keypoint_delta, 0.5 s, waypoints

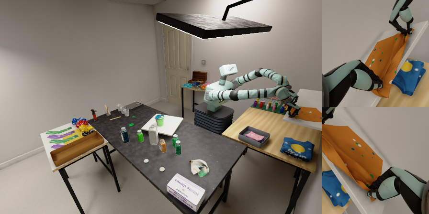R 907 581 939, 3 100 -2, 80 -3 -60, 0, tips 12 30 105, 17 41 105, 5 39 106. L 1021 564 1098, 3 100 -5, -53 5 85, 0, tips 12 -33 105, 17 -37 104, 2 -40 106. Base. Camera 1704, -3 42 91, 100 8 0

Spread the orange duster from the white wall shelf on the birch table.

R475477522504501498504500498t503525489i498485492m500492495 L498494512t504475489i499511495m503509495
